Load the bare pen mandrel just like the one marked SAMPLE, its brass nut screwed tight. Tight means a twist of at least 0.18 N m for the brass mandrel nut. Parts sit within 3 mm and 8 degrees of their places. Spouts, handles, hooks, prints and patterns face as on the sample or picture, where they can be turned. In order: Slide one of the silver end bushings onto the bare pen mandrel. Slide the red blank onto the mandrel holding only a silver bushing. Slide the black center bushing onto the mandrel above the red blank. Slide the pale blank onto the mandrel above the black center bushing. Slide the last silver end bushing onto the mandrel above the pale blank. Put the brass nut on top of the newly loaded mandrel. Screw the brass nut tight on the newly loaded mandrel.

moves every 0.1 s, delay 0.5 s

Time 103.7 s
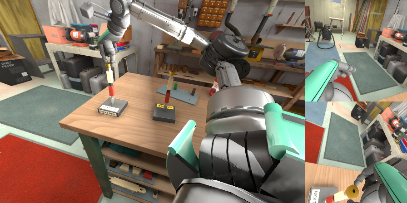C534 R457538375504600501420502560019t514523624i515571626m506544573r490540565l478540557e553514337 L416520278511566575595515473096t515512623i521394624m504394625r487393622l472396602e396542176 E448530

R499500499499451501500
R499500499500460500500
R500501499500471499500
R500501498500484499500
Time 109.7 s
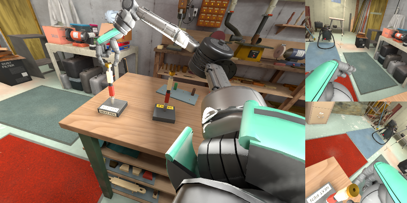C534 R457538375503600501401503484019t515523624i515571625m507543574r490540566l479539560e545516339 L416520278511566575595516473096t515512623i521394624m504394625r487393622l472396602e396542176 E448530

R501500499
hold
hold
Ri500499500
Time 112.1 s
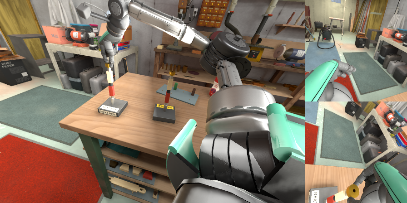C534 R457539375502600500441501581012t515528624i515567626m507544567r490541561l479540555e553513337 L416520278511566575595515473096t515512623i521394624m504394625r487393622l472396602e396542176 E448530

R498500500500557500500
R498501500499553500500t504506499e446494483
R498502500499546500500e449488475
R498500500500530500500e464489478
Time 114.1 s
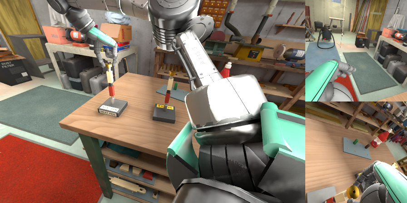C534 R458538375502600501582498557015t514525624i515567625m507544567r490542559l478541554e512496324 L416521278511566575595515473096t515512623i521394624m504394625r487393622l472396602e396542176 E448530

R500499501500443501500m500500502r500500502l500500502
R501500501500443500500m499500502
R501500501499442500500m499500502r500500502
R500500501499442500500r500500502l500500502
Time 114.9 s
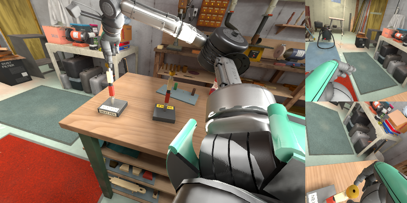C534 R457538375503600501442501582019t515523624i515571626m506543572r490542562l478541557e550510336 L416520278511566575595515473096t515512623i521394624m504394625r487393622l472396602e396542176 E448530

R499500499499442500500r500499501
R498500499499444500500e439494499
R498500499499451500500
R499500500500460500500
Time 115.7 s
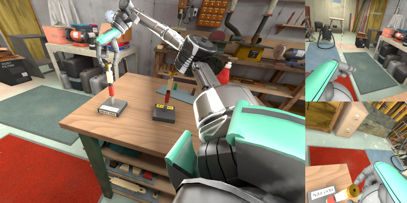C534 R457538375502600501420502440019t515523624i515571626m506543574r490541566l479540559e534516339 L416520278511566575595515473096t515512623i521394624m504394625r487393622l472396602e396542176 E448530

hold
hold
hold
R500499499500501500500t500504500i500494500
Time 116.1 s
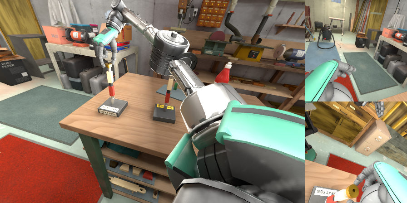C534 R456538375501600501445501417019t515523624i515571626m506543574r490541566l479540559e513515335 L416521278511566575595515473096t515512623i521394624m504394625r487393622l472396602e396542176 E448530

R500499499500502500500
R501499500499504500500t500504500i500494500
R501500500499507500500t500504500i500499499
R501500501500512500500t500502500i500496499
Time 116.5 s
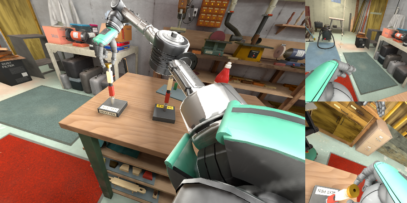C534 R456538375502600502445502416019t515523624i515571626m506543574r490541566l479540559e513515335 L416520278511566575595515473096t515512623i521394624m504394625r487393622l472396602e396542176 E448530

R501500500500517500500t501504499i501492498m500500498r500500498l500500498
R501499500500529500500m500500497r500500497e547500508
R502499501500541500500t501504499l500500497
R503499501501550501500t501505499i500494499m500500497r500500497
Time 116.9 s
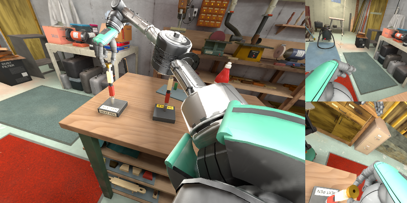C534 R456538375502600501442502419013t515527624i515567626m506543574r490541566l479540559e515515336 L416520278511566575595515473096t515512623i521394624m504394625r487393622l472396602e396542176 E448530

R503499500501555501500m500500497r500500497l501501498e556502498
R502499500500557501500m500500497l501501498
R501500500500557501500m500500497r500501498l500501498
R501500500501557500500t500503499i501492498m500501498
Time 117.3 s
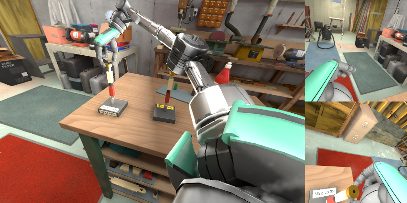C534 R456539375503600501420503440012t515527624i516566625m506543572r490540563l479540557e527515339 L416521278511566575595515473096t515512623i521394624m504394625r487393622l472396602e396542176 E448530

R501500500501558500500e507490495
R501500500501558500500
R501500499501557500500e483477495
R501500499500557500500
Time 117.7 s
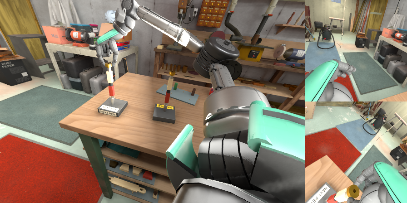C534 R457539375503600500401503512012t515528624i515567626m506543568r490540560l479541555e549516339 L416520278511566575595515473096t515512623i521394624m504394625r487393622l472396602e396542176 E448530

R501499499500557500500
R501500499500557499500e454476492
R500500499500557499500
R500499499500557499500
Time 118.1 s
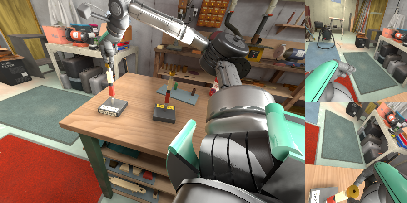C534 R457539375502600500440501580012t515527624i515566626m506544567r490541560l478541554e553513337 L416520278511566575595515473096t515512623i521394624m504394625r487393622l472396602e396542176 E448530

R500500499500557499500e444494488
R500500499500553499500e446493483
R499501499500547499500e449490476
R499500499501531500500t501506499i500495499e464489478
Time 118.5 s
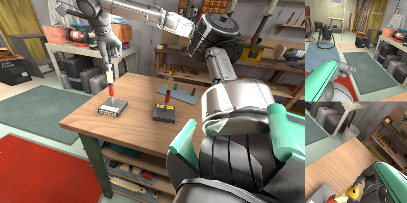C534 R458538375501600500515500599013t515527624i515565625m506544567r490541560l478541554e540503334 L416520278511566575595515473096t515512623i521394624m504394625r487393622l472396602e396542176 E448530

R499498499501514500500
R500499500
R501500500500500500500
hold
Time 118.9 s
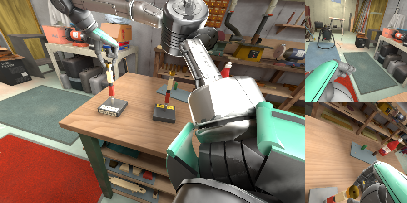C534 R458538375501600500579499561013t514526624i515565625m506544567r490541560l478541554e518499329 L416520278511566575595515473096t515512623i521394624m504394625r487393622l472396602e396542176 E448530

R500499500
hold
hold
R500499500500499500500t501503499i501496499
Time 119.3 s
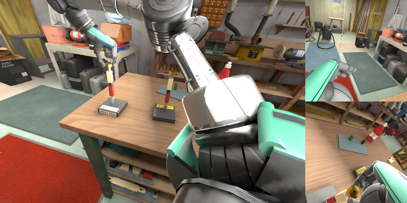C534 R457538374502600501590498544012t514527624i515566626m506544567r490541560l478541554e508497323 L416520278511566575595515473096t515512623i521394624m504394625r487393622l472396602e396542176 E448530

R500499500500497500500t500501500i500499500
R500499500500493500500t500499500i500501500
R501499500500486500500t500499500i500502500
R501500500499469500500t500498500i500502500
R501500500499453500500t500497500i500503500
R502500500500444500500e559507520
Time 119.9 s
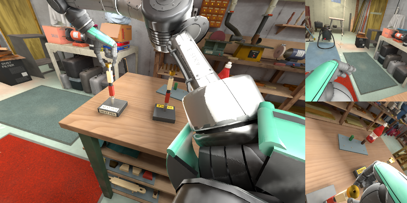C534 R457537375502600501590498544013t514527624i515566626m506544567r490541560l478541554e509497324 L416520278511566575595515473096t515512623i521394624m504394625r487393622l472396602e396542176 E448530

R502499500500442501500i500502500m500500502r500500502l500500502e560521524
R501499501500442501500m500501503
R500499501500443501500t501500500m500501504e549533517
R500500501500443500500m500500502r500500502l500500502
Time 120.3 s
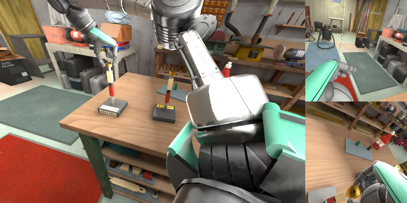C534 R458538375502600500578498563015t514526624i515568626m506544567r490541560l478541554e515495325 L416520278511566575595515473096t515512623i521394624m504394625r487393622l472396602e396542176 E448530

R501501501499443500500m500500502
R500500501499442500500m500500502r500500502
R500500501499442501500m500500502r500500502l500500501
R499501501499442501500m500500502e502512504
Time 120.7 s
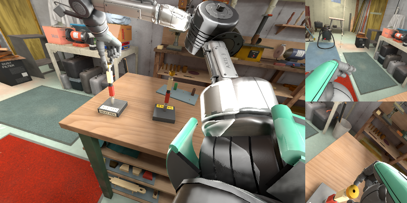C534 R457538375502600500509499600019t514523624i515571626m506544568r490541561l478541555e538500333 L416520278511566575595515473096t515512623i521394624m504394625r487393622l472396602e396542176 E448530

R499501501499442500500r500500502
R498500500499442500500r500499501l500499501
R498500500499442500500m500499501r500499502l501498502
R498500500499442500500e450495503
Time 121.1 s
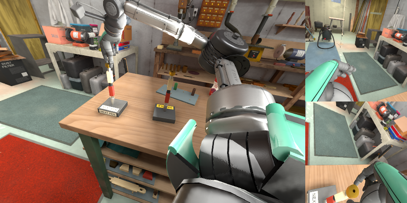C534 R457538375503600501434501575019t515523624i515571626m506545571r490541563l478541557e552513337 L416520278511566575595515473096t515512623i521394624m504394625r487393622l472396602e396542176 E448530

R499500500499444500500m500499501
R499500499499452501500m500500501
R499501499500461500500
R500501499500471500500
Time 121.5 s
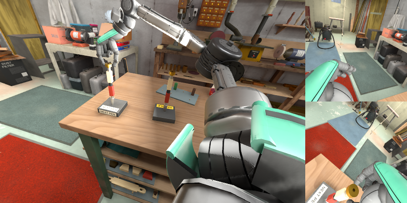C534 R457539375503600501400503504019t515523624i515571626m506545573r490541565l478540558e549516339 L416520278511566575595515473096t515512623i521394624m504394625r487393622l472396602e396542176 E448530

R500500499500484499500
R500500499500494499500
hold
hold
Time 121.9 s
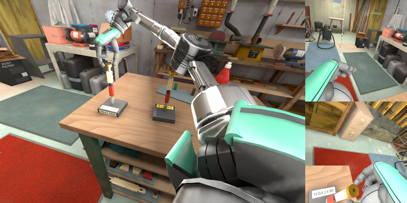C534 R457538375502600501425502434019t515523624i515571626m506543574r490540567l479539560e528515339 L416521278511566575595515473096t515512623i521394624m504394625r487393622l472396602e396542176 E448530

R501499500501501500500i500497499
R500499500501503500500t500504500i500493499
R501499500500505500500i500494500
R501500500500507500500
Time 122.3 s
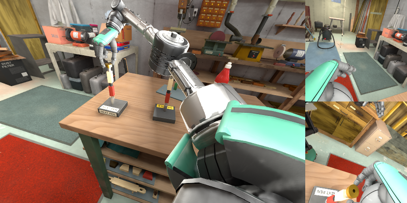C534 R456538375501600501445501416019t515523624i515571626m506544574r490540567l479539560e513515335 L416521278511566575595515473096t515512623i521394624m504394625r487393622l472396602e396542176 E448530

R501500501500511500500t500503500i500502500
R501500501500517500500t500499500i500497499
R501500501500530500500t501503499i501492498m500500499r500500498l500500499e547499508
R502499500500543500500t501504499m500500497r500500497l500500497
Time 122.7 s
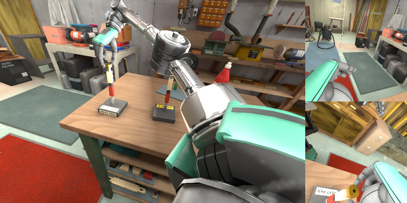C534 R456538375502600502444502417017t515524624i515569625m506544574r490540567l479539560e514515336 L416521278511566575595515473096t515512623i521394624m504394625r487393622l472396602e396542176 E448530

R503499500500552500500l501500497
R503499500500556501500m500500497r500500497
R502500500501557501500t500503500m500500497r500500497l501501497e544501495
R502500500501557501500m500500497
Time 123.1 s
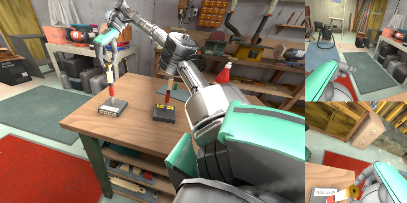C534 R456538375502600501435502424014t515527624i515568626m506544574r490540567l479539560e523516338 L416521278511566575595515473096t515512623i521394624m504394625r487393622l472396602e396542176 E448530

R502500499501557500500m500500497r500500497
R501500500500557500500m500500497r499501498l500501499e505489495
R501500500500557500500
R501500500501558500500t501503499
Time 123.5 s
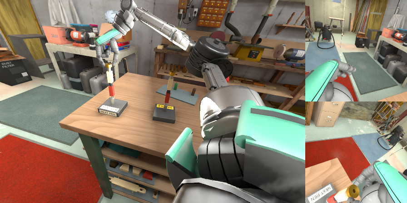C534 R457539375504600501401504484012t515528624i515567626m506544571r491540563l479539557e545516339 L416520278511566575595515473096t515512623i521394624m504394625r487393622l472396602e396542176 E448530

R501500499501558499500r500501499e471476495
R501500499501557499500
R500499499501557499500e455475491
R500500499501557500500
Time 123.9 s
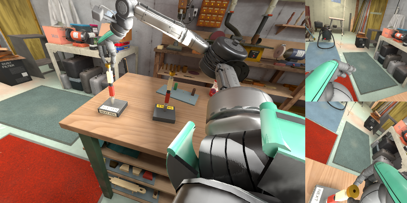C534 R457539375503600500420502559012t515528624i515566625m506544568r490540560l479540554e553515337 L416521278511566575595515473096t515512623i521394624m504394625r487393622l472396602e396542176 E448530

R500500499501557500500e446485488
R500500499500557500500
R499500499500552499500e445494483
R499501500500545499500e449490476
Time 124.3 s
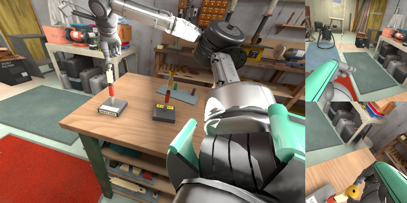C534 R458539375502600500477501597012t515527624i516566625m506544566r490541559l479541554e543506335 L416520278511566575595515473096t515512623i521394624m504394625r487393622l472396602e396542176 E448530

R499499500501530500500e465490479
hold
hold
hold
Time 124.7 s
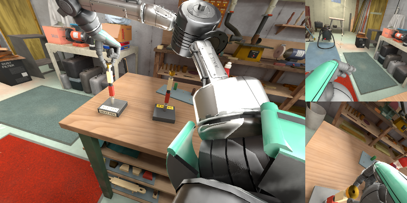C534 R458538375501600501562499578013t515526624i516565625m506544566r490541559l479541554e523500331 L416521278511566575595515473096t515512623i521394624m504394625r487393622l472396602e396542176 E448530

Rt501503499i500497499
R500499500500498500500t500501500i500499500
R500499500500493500500t500499500i500501500
R501499500500485500500t500498500i500502500
